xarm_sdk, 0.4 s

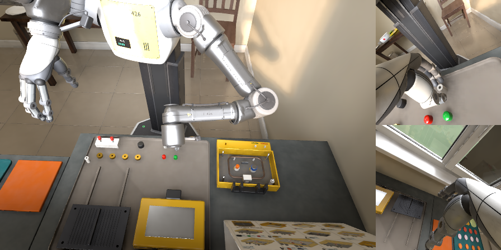R 561 38 442, 0 0 -100, 100 0 0, 104, tips 9 -10 133, 25 112 135, 7 113 135, -11 113 131. L 342 246 33, 0 1 -100, 88 48 0, 25, tips 15 -30 134, 25 -71 136, 7 -71 135, -11 -44 71. Base. Camera 856 467 836, -61 -20 -77, -30 95 0
right.set_servo_cartesian([561.4, 37.7, 442.3, -179.9, 0.1, 90.0])
right.set_gripper_position(850)
right.move_thumb(8.8, -10.0, 133.1)
right.move_index(24.9, 112.2, 134.9)
right.move_middle(6.5, 112.7, 135.3)
right.move_ring(-11.4, 113.1, 131.4)
left.set_servo_cartesian([342.0, 246.4, 32.9, 179.7, -0.4, 118.5])
left.set_gripper_position(203)
left.move_thumb(15.2, -30.4, 134.4)
left.move_index(25.5, -71.1, 135.7)
left.move_middle(6.6, -71.5, 135.4)
left.move_ring(-10.9, -43.7, 70.9)
base.move(0.0, 0.0, 0.0)

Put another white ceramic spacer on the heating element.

right.set_servo_cartesian([561.2, 37.9, 442.3, -179.8, 0.2, 90.0])
left.set_servo_cartesian([341.1, 246.5, 32.8, 179.6, -0.3, 118.5])
left.set_gripper_position(113)
left.move_thumb(16.2, -36.4, 134.4)
left.move_index(25.5, -64.9, 135.7)
left.move_middle(6.6, -66.3, 135.4)
left.move_ring(-10.9, -43.6, 70.3)
base.move(0.0, 0.1, 0.0)
